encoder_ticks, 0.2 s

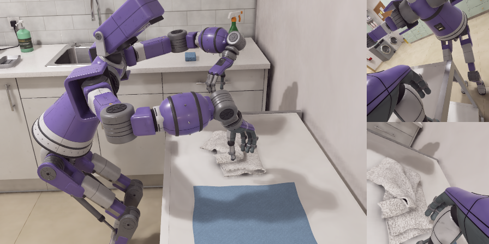R joints 133 73 -95 84 112 -67 -43, 549 -383 89, 3 -7 -100, 66 75 -3, 51, tips 15 14 125, 21 80 125, 4 80 125, -12 81 122. L joints 131 30 -92 65 -47 103 81, 524 123 109, 0 -2 -100, 77 64 -2, 51, tips 15 -14 124, 21 -80 125, 4 -80 125, -12 -81 121. Torso joints 334. Camera 375 -1399 712, 0 89 -45, 100 -2 -3
3565,2879,973,3000,3327,1291,1563,51,15,14,125,21,80,125,4,80,125,-12,81,122,3533,2390,1006,2789,1510,3216,2964,51,15,-14,124,21,-80,125,4,-80,125,-12,-81,121,334

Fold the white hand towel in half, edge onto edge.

3573,2930,967,3115,3219,1372,1800,52,15,14,125,21,80,125,4,80,125,-12,81,122,3529,2333,1008,2786,1488,3247,2896,51,15,-14,124,21,-80,125,4,-80,125,-12,-80,121,334
